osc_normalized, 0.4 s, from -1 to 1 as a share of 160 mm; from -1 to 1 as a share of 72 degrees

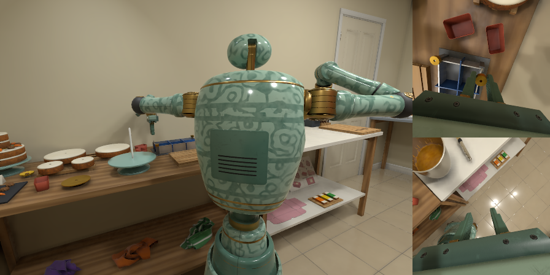R 409 -293 1110, 40 2 -91, 25 -96 9, 40. L 367 687 972, -2 0 -100, 71 71 -2, 23. Base. Camera -697 -114 1222, 91 35 -22, 35 -93 -3

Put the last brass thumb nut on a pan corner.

[0.000, 0.000, 0.000, 0.000, 0.000, 0.000, 0.26, 0.001, 0.005, -0.010, 0.002, -0.006, 0.006, 1.00, 0.000, 0.000, 0.000]
